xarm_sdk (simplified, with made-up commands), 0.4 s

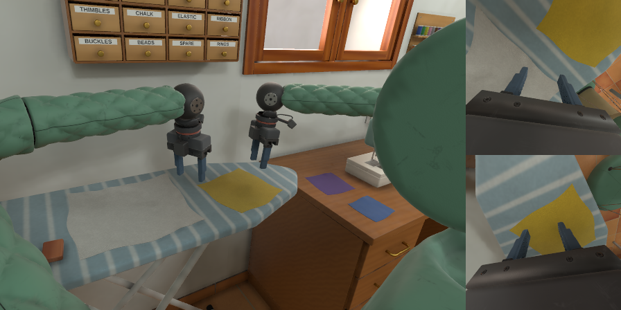R 735 -281 936, 0 10 -100, -99 15 2, 57. L 720 -36 949, 3 -8 -100, -86 -52 1, 61. Camera 30 278 1353, 76 -50 -41, -52 -85 7
right.set_servo_cartesian([735.5, -280.6, 935.7, 178.9, 5.4, -98.5])
right.set_gripper_position(440)
left.set_servo_cartesian([720.3, -36.1, 948.7, 179.2, -5.1, -58.7])
left.set_gripper_position(471)

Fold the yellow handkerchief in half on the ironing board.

right.set_servo_cartesian([778.3, -276.6, 920.2, 178.9, 6.6, -81.0])
right.set_gripper_position(417)
left.set_servo_cartesian([746.5, -91.5, 924.6, 179.2, -6.6, -71.5])
left.set_gripper_position(448)
